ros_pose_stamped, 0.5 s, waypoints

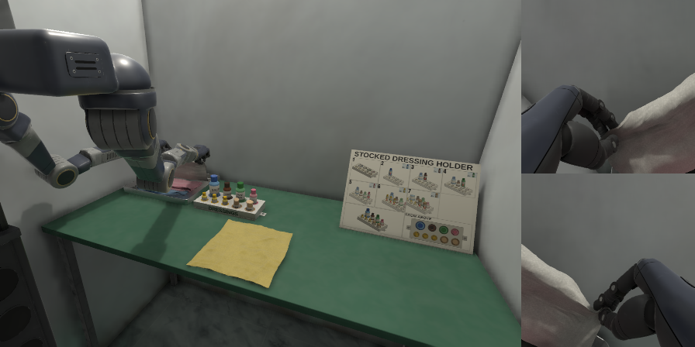R 771 44 115, 58 7 -81, 81 5 59, 0, tips 13 41 123, 25 49 125, 6 58 123, -10 43 56, -22 42 51. L 770 241 116, 59 0 -81, -81 1 -59, 0, tips 16 -41 122, 23 -56 124, 6 -55 124, -10 -43 56, -22 -42 51. Base. Camera -319 -621 541, 89 29 -36, 32 -95 3
right_pose: {position: {x: 0.7714, y: 0.0444, z: 0.1147}, orientation: {x: 0.646, y: 0.698, z: 0.235, w: 0.198}}
right_gripper: {position: 0.0000}
right_thumb: {thumb_x: 0.0131, thumb_y: 0.0411, thumb_z: 0.1232}
right_index: {index_x: 0.0253, index_y: 0.0488, index_z: 0.1253}
right_middle: {middle_x: 0.0060, middle_y: 0.0575, middle_z: 0.1231}
right_ring: {ring_x: -0.0099, ring_y: 0.0425, ring_z: 0.0560}
right_little: {little_x: -0.0221, little_y: 0.0416, little_z: 0.0507}
left_pose: {position: {x: 0.7702, y: 0.2406, z: 0.1162}, orientation: {x: -0.670, y: 0.675, z: -0.219, w: 0.218}}
left_gripper: {position: 0.0000}
left_thumb: {thumb_x: 0.0155, thumb_y: -0.0410, thumb_z: 0.1219}
left_index: {index_x: 0.0232, index_y: -0.0564, index_z: 0.1244}
left_middle: {middle_x: 0.0059, middle_y: -0.0548, middle_z: 0.1235}
left_ring: {ring_x: -0.0103, ring_y: -0.0431, ring_z: 0.0559}
left_little: {little_x: -0.0219, little_y: -0.0418, little_z: 0.0509}
base: {forward: 0.0000, left: 0.0000, turn_left: 0.000}

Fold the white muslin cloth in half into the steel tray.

right_pose: {position: {x: 0.7408, y: 0.0442, z: 0.0966}, orientation: {x: 0.646, y: 0.698, z: 0.235, w: 0.199}}
right_thumb: {thumb_x: 0.0164, thumb_y: 0.0504, thumb_z: 0.1201}
right_index: {index_x: 0.0219, index_y: 0.0410, index_z: 0.1223}
right_middle: {middle_x: 0.0060, middle_y: 0.0567, middle_z: 0.1227}
right_ring: {ring_x: -0.0100, ring_y: 0.0422, ring_z: 0.0560}
right_little: {little_x: -0.0218, little_y: 0.0416, little_z: 0.0506}
left_pose: {position: {x: 0.7459, y: 0.2412, z: 0.0989}, orientation: {x: -0.670, y: 0.675, z: -0.219, w: 0.218}}
left_thumb: {thumb_x: 0.0157, thumb_y: -0.0459, thumb_z: 0.1201}
left_index: {index_x: 0.0231, index_y: -0.0530, index_z: 0.1233}
left_middle: {middle_x: 0.0062, middle_y: -0.0534, middle_z: 0.1231}
left_ring: {ring_x: -0.0104, ring_y: -0.0434, ring_z: 0.0558}
left_little: {little_x: -0.0214, little_y: -0.0418, little_z: 0.0509}
base: {forward: 0.0000, left: -0.0003, turn_left: 0.000}
